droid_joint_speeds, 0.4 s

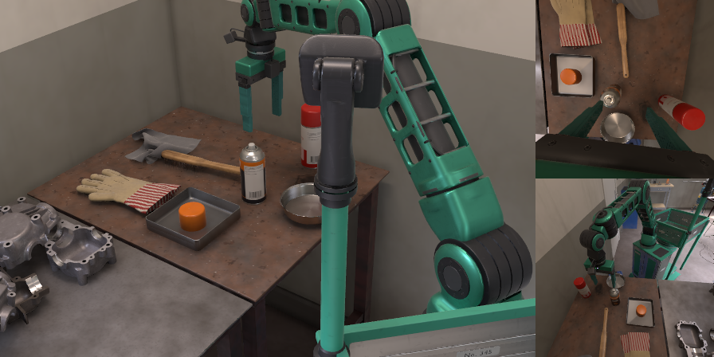R joints -21 39 2 69 4 71 -21, 930 200 214, 1 1 -100, 64 -77 0, 98. Camera -549 414 977, 84 -13 -53, -17 -99 -3

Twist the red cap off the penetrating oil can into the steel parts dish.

[0.29, 0.24, -0.08, -0.44, -0.19, 0.21, -0.22, 0.23]
